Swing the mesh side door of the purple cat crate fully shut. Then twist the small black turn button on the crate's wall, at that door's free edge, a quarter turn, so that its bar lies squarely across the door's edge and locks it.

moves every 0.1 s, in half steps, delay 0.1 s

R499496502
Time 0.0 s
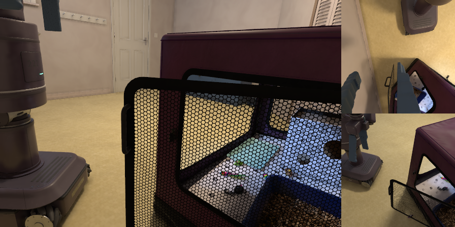C517 R428492375500600501497499600116e392373398

R499502502
R499514502e500518500
R497526500e499532502
R499528502e499534502
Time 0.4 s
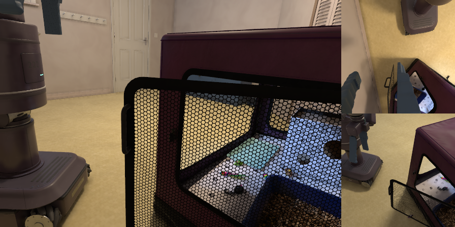C517 R428495375499600501497499600116e392375398

R499514502e500520500
hold
hold
R499498502
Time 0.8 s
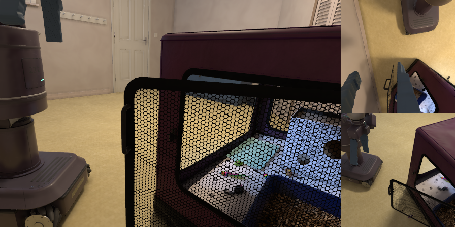C517 R428498375500600500497499600116e392380398

hold
hold
R501502498500506497460
R505510497501514496460
R512522489504524493460
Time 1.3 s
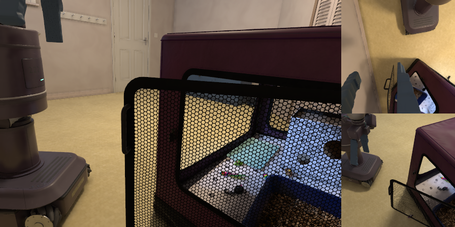C517 R428499375500600501499499600115e392380398

R519534484506536490460
R524550478509550487479
R528560474512562484500
R529566470516568482500
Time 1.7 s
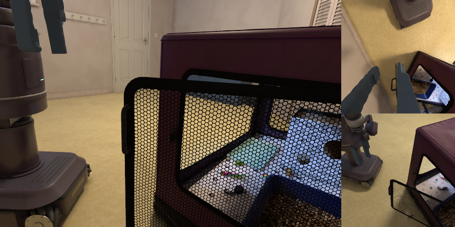C517 R433507371507600504525494597061e392387391

R529568467519570482500
R526570467520570483500
R529564467522568484500
R530566465525568487500
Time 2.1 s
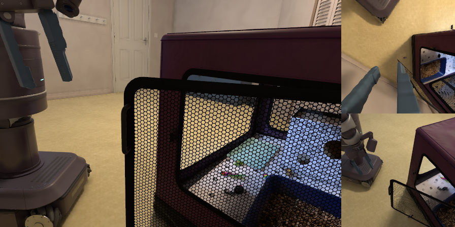C517 R439522364522597511568476570061e390401378

R529566464527568487500
R526570467529566488500
R529566467532566491500
R532568467535564490500
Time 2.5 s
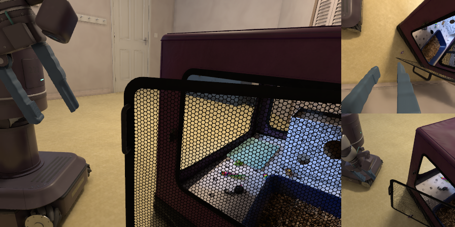C517 R446537356537591517589460522061e389421369

R532568469536562492500e517602483
R533566468538562493500e518598470
R538564472541560493500e510598467
R544564477543558493500
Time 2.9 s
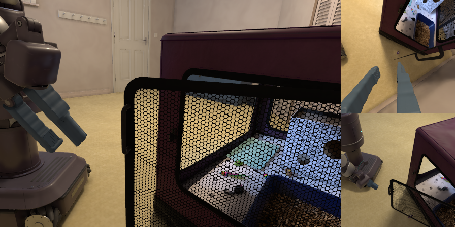C517 R453553349550584522585458468061e393442364

R550560479546556492500
R554560486549554495500
R553554493549550495500e491606474
R550540501542542494500e484578476
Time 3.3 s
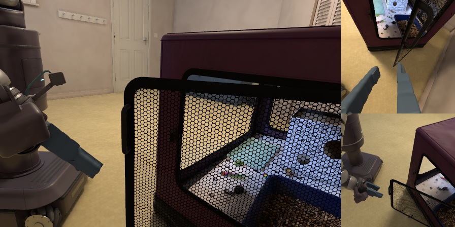C517 R464567344562574527561476425061e395468360

R540524503534534495500e485564484
R530514505522522496500e487546491
R517508504513514498500e492532493
R510498501505508497500e496514499
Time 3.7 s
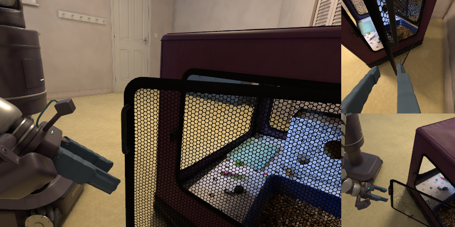C517 R472575344569566530541498409061e393483356

Re499506502
hold
hold
hold
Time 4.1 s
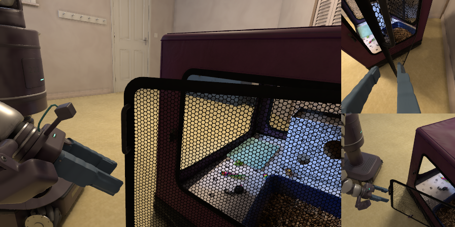C517 R474575344571564529538500407061e392484356

hold
R500494503
R499492504
hold
hold
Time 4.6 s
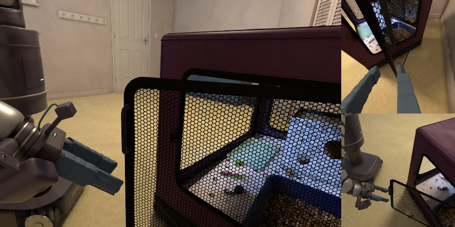C517 R474575344571564529538500407061e393483356

R500496503
hold
R500496506
R501498514500498500500
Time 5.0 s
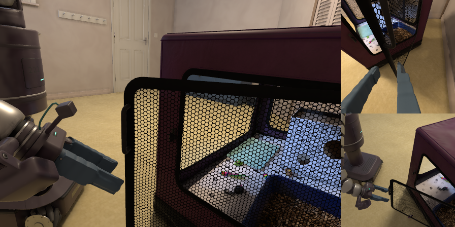C517 R474575344571564529538500407061e393483356

R505500525500496500500
R510502538500494497500
R512502547500494497500
R512500556500492494500
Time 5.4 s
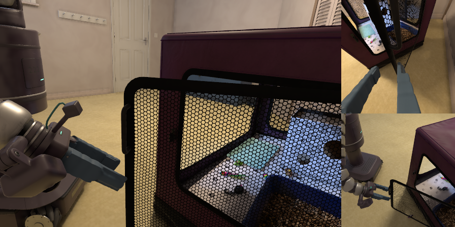C517 R475575349571563530540499408061e394482357

R513500567500490494500
R514502578500490494500
R520500581500490494486
R522500585501488493500
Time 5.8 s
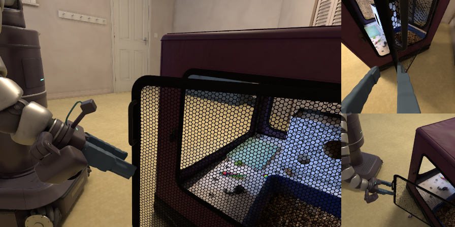C517 R479576363572561534545497411061e398481361

R527498585499488492500
R529500586499488492500
R533498584501488493500e527514526
R537498582501488493500
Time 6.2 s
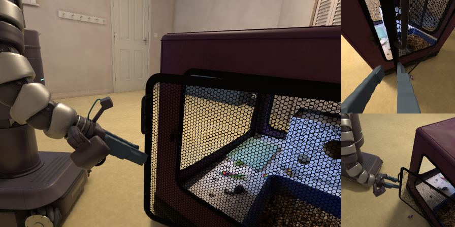C517 R484577381572557540552494415047e404481368

R540498579501488493500
R542500579501490493500
R543498572499492492500
R541498565499492492500
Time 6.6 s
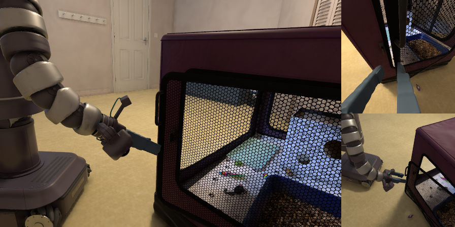C517 R493578399571553546559491420047e412485375

R537498556500492494500
R530500545501494496500
R525500538501496496500
R521500531500496497500
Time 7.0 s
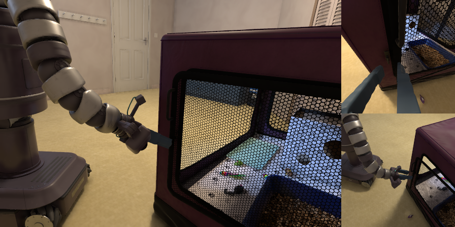C517 R502578411570550551563489423047e418489382

R519496524498498496500
R515496516500498497500
R511496512500498497500
R509496511
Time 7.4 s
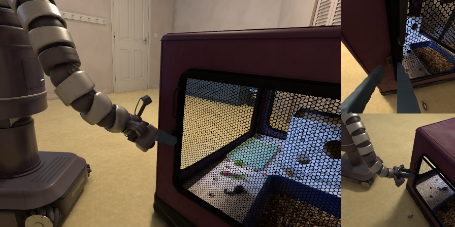C517 R506579417570549553565488425047e420492386

R506498511
R505498510
R505498510501498498500
R505496510
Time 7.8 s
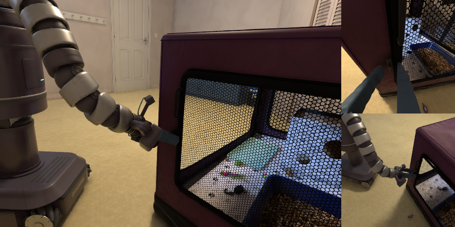C517 R508579419570548553565487425047e421492387

R506498508
R506496508498500499500
R508496509
hold
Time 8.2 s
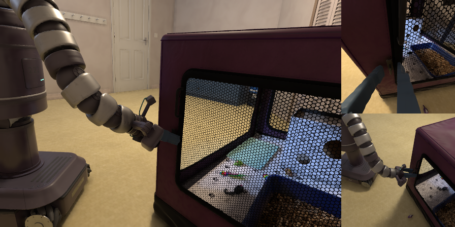C517 R509579420570547554566487426047e421494388

hold
R497496503505506497490
R489494501511512496481
R483494501514516496500
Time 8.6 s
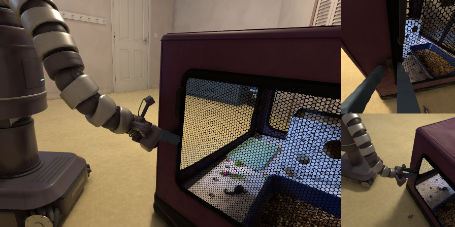C517 R509579420572545553563488424040e421494387

R486494504517520496486
R492494509519520493500
R494494510519520493495
R496492507514516493500
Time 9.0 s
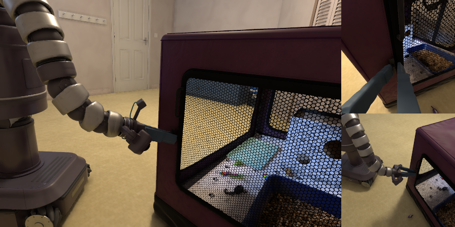C517 R506579421581536547551496414015e416497388

R498492506508510497500
R498498506504504498500
hold
hold
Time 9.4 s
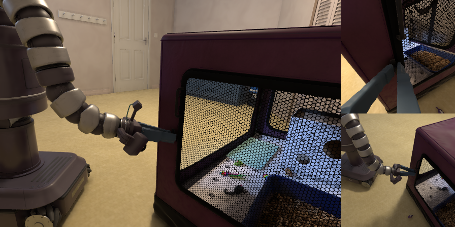C517 R506578422585531542545500411013e414500389

R499496502
R499496502500500500500
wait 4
R497498500
hold
hold
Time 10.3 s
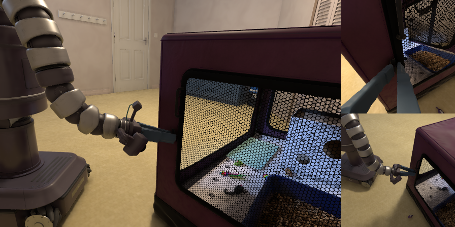C517 R506579422585531543545500411013e414500389

hold
R500496500508502507500
R501498498518504513500
R501500498534508525500
R501504498548512536500
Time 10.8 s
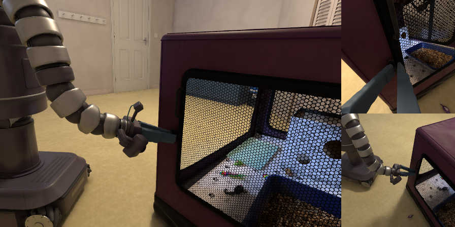C517 R506579422584533544543512410014e415500389

R504504498553516543497
R504506498554518547500
R503508500555522550500
R502508501555526550500
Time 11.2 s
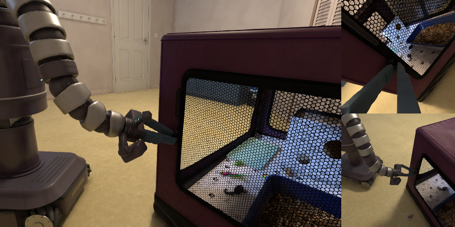C517 R506580422576541550521557421013e418497388

R500508503553528552500
R499510504552528553500
R498508506548528552500
R495508506545530549500
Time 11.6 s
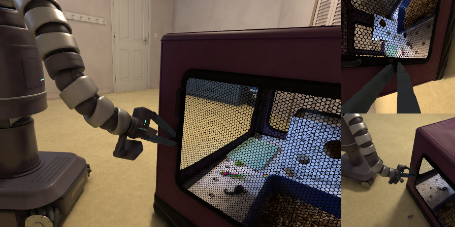C517 R506582422569549554480584449014e421494389

R495506506538528541500
R496504507531524532500
R498502509523518522500
R499502507515512513500
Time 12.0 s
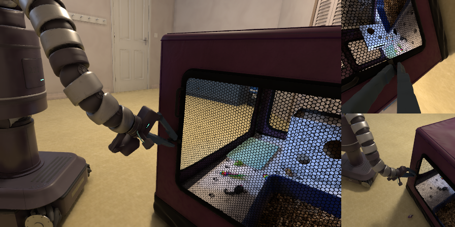C517 R505583422564553555450584478014e424492390

R501500508508506507500
hold
hold
R497498503502500501510
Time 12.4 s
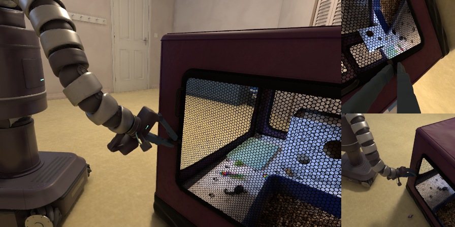C517 R504583423565553555448583482015e424492390

R493494499500500500503
R487490494
R484482488502500501500
R474474478
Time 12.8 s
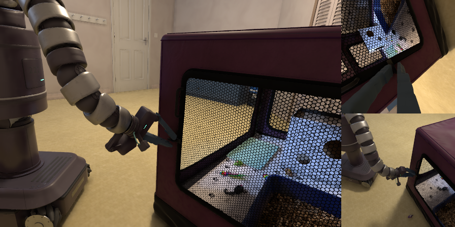C517 R503583422565552555448583482018e423491390

R462466467
R450460460
R443458456500498500522
R449456455
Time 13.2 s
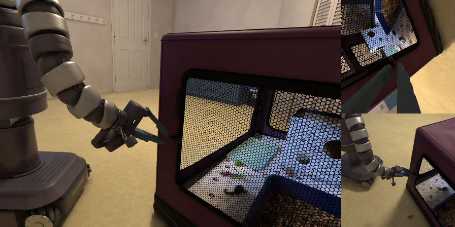C517 R494576414565552555448584482018e419484383

R455466463502498501540
R471474475502498501540
R480480483500498500540
R488490492500498500540
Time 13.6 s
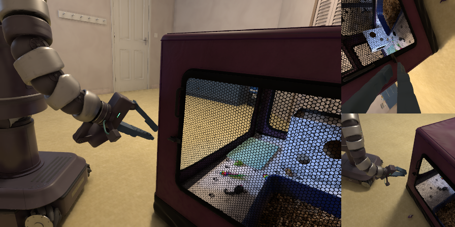C517 R486569407565552555448583482023e413475376

R496496499502498501540
hold
hold
hold
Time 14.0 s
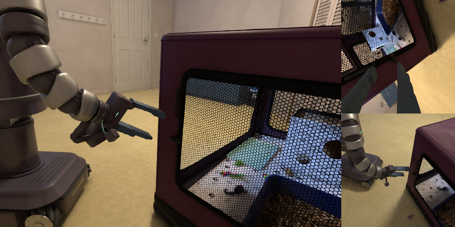C517 R485569407564552556447583482070e412475375

hold
hold
hold
hold
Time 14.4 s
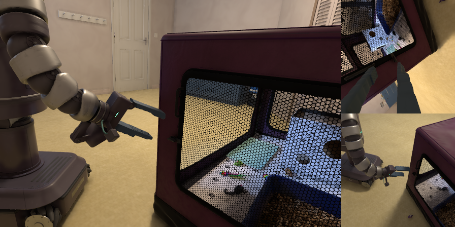C517 R485569407564552556448583482070e412475375

hold
hold
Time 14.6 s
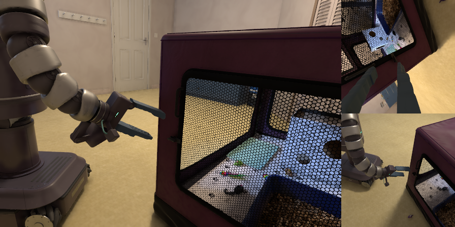C517 R485569407564552556448583482070e412475375

hold
hold
hold
hold
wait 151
done
